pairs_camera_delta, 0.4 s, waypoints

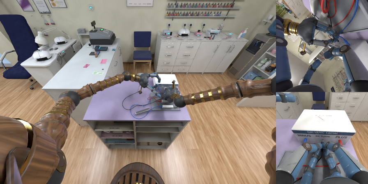R 273 -12 914, -2 -26 96, 72 67 20, 5, tips 0 -11 178, 12 0 179, 1 13 180, -12 -1 181. L 180 -72 830, 96 20 17, -26 66 70, 20, tips 0 20 163, 146 0 157, 0 -20 163, -146 0 158. Base. Camera 700, 0 -69 -72

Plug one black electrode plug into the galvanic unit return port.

R: position x=+0 y=-4 z=+4 grip=-5 thumb thumb_x=+0 thumb_y=+7 thumb_z=-4 index index_x=-12 index_y=+0 index_z=-7 middle middle_x=-1 middle_y=-13 middle_z=-7 ring ring_x=+15 ring_y=+1 ring_z=-8 | L: position x=+0 y=+0 z=+0 grip=+1 thumb thumb_x=+0 thumb_y=+0 thumb_z=+0 index index_x=+0 index_y=+0 index_z=+0 middle middle_x=+0 middle_y=+0 middle_z=+0 ring ring_x=+0 ring_y=+0 ring_z=+0 | base forward=+0 left=+0 turn_left=+0.0
